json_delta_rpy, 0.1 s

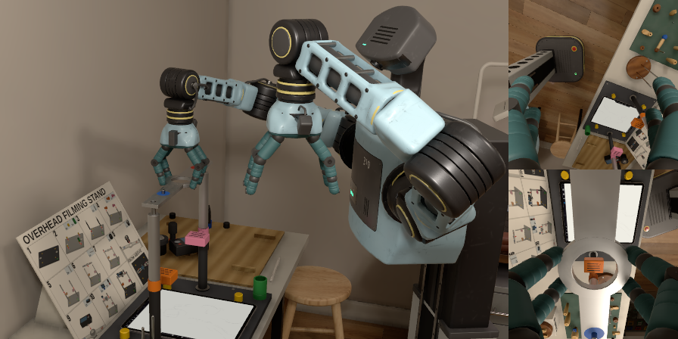R 488 -207 374, 0 1 -100, -93 36 0, 57, tips 19 -35 130, 19 38 131, -19 37 131, -19 -35 131. L 312 235 513, 0 0 -100, 100 0 0, 112, tips 19 66 131, 19 -66 131, -19 -66 131, -19 66 131. Base. Camera 484 1159 820, -12 -95 -29, -99 11 4

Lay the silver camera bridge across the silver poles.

{"right": {"position": {"x": 0.2, "y": -0.1, "z": -5.9}, "grip": 0.37}}
